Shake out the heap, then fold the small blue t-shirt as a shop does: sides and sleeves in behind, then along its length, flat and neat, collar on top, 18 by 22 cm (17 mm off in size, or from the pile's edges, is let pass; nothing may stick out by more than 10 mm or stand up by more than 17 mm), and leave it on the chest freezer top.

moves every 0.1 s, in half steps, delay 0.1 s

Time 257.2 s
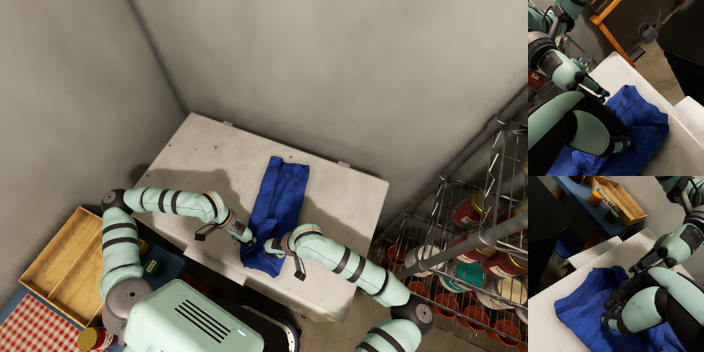C561 R490720297501600492406503533002t513532604i518547605m504546605e571689254 L467718307495600495407497536002t512468604i518454605m503453605e376682328

R494522495t500501500i500499500m500500501 L504526490498500496500
R496522496500500503500t500499500i501500500m500501501 L501526493
R497524497500500503500t500497501i500501501m500501501 L500526494
R500524497i500502501 L500526497
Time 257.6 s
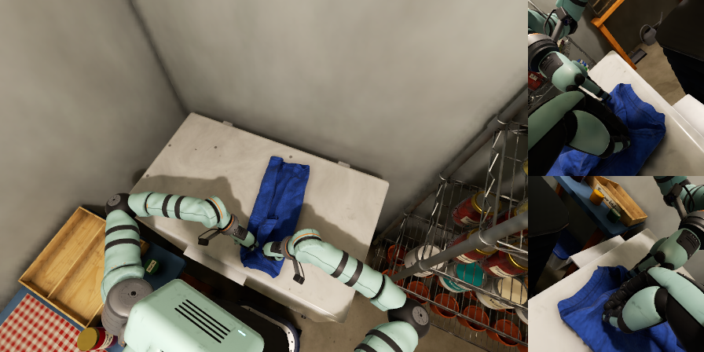C561 R488725297498600493406500533000t513535603i518545605m504546605e570694252 L468725305497600493407500536002t512468604i518454605m503453605e376687327

R501522499 L500522497
R501516499 L500516497
R500508497 L499510499
R500502497
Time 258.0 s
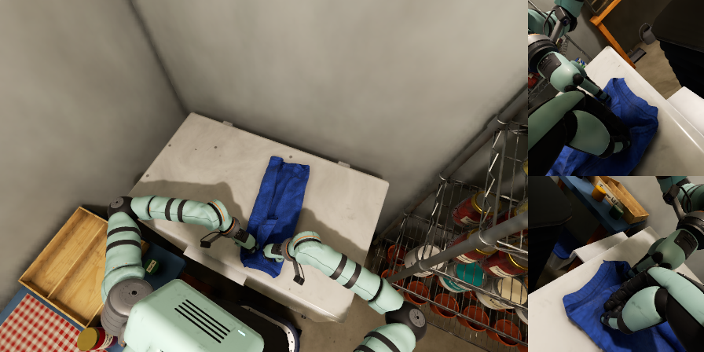C561 R488731297497600493406499533003t513531605i518547606m504546606e570698251 L468730305497600493407500536002t512468604i518454605m503453605e376691326

L500498497
hold
Rt500501500m500501500 Lm500500501
hold
hold
Rm500501500
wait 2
Rt499500499
Lm501499500
hold
Rt500499500
